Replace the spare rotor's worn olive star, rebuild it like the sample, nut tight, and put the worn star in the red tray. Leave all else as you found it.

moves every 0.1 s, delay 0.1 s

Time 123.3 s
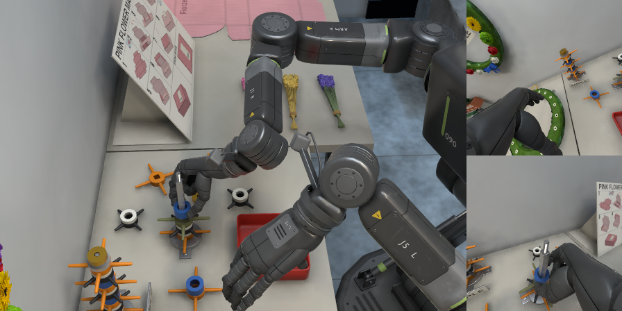C545 R473716429465586464427500569016t515525624i515568625m506544570r490540562l479540556e520674506 L510682367500600500593500538096t515512623i521394624m504394625r487393622l472396602e591672337

R501448500m500500497r500500497l500500498e503474498
R501446501e504472497
R501449501m500500497r500501497l500501498e504475495
R501458501e504480497
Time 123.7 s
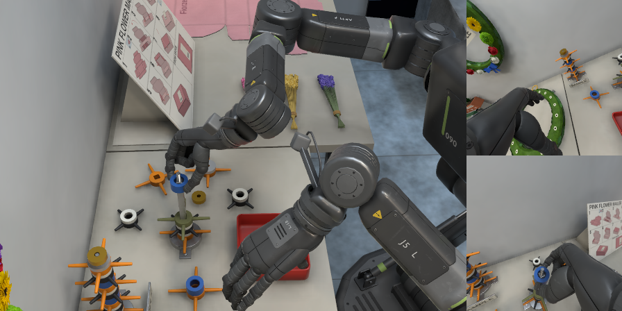C545 R473695429465586464427500569016t515525624i515568625m506544567r490540559l479540554e521664506 L510682367500600500593500538096t515512623i521394624m504394625r487393622l472396602e591672338

R500469502m500500497r500501498l500501498
R499482504
R495495513500498500500
R488503527500496500500m500501499r499501499l500501499
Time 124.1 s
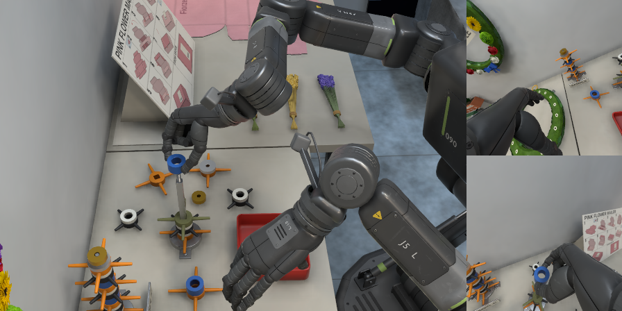C545 R472685429466587464427500568016t515525624i515568625m506544564r490541557l478541552e522658505 L510682367500600500593500538096t515512623i521394624m504394625r487393622l472396602e591672337

R482511540500493500500
R479519546500490500500e505517551
R478527547500489500500r500502499e508519551
R479533543500488500500e511523549
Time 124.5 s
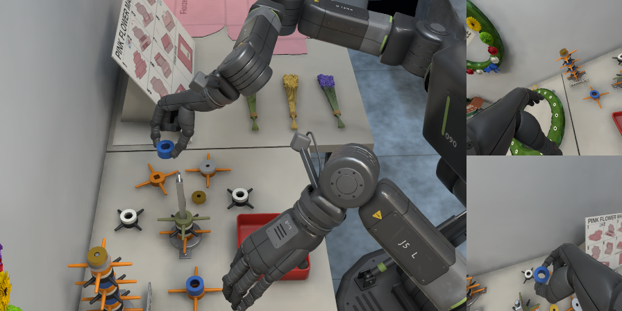C545 R465691445470587460420500560016t515525624i515568625m506545563r490542556l478542551e523662520 L510682367500600500593500538096t515512623i521394624m504394625r487393622l472396602e591672337

R483539536500487500500e511524540
R487546529500487500500e511524533
R489550525500488501500e512523529
R489549526500489501500
